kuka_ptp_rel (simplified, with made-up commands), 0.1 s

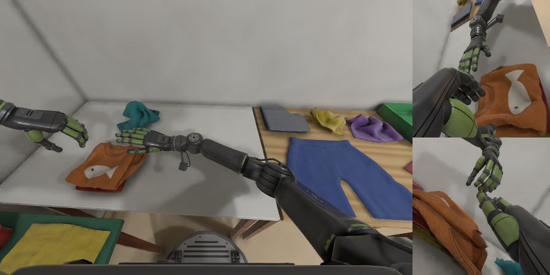R joints 51 1 -71 68 135 -28 -88, 432 264 833, 1 78 -63, 1 63 78, 28, tips 62 101 75, 26 139 101, 5 149 107, -17 140 103, -41 116 92. L joints 73 90 -63 97 124 -82 -62, 372 424 949, 1 -1 -100, -36 93 -1, 47, tips 15 -16 124, 21 -78 125, 4 -78 126, -12 -78 122, -27 -80 109. Torso joints 330. Base. Camera 100 4 1297, 66 0 -75, 0 -100 0

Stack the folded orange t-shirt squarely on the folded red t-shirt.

R: PTP_REL {A1 -0.03, A2 0.10, A3 0.01, A4 0.09, A5 -0.01, A6 -0.01, A7 0.01}
R: GRIP(29.5)
R: SET_middle({middle_x -0.2, middle_y 1.2, middle_z -1.2})
R: SET_ring({ring_x 0.0, ring_y 1.4, ring_z -1.8})
R: SET_little({little_x -0.1, little_y 1.6, little_z -1.9})
L: PTP_REL {A1 -0.01, A2 -0.09, A3 0.00, A4 0.01, A5 -0.04, A6 0.05, A7 0.05}
L: GRIP(45.7)
L: SET_thumb({thumb_x -0.1, thumb_y -2.6, thumb_z 0.0})
L: SET_index({index_x -0.6, index_y 2.9, index_z -0.8})
L: SET_middle({middle_x 0.0, middle_y 3.0, middle_z -0.5})
L: SET_ring({ring_x 0.4, ring_y 1.7, ring_z 0.1})
L: SET_little({little_x -0.1, little_y 2.0, little_z 0.0})
